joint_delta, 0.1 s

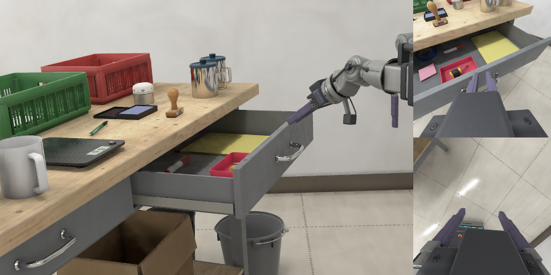R joints 0 179 163 0 -90 0, 793 -170 787, 0 0 -100, 0 -100 0, 80. L joints 5 8 38 -22 -38 28, 675 284 889, 76 31 -57, 37 -93 0, 17. Torso joints 536. Camera -607 995 1255, 91 -33 -27, -36 -93 -7

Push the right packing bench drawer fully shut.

L442505505387387689500
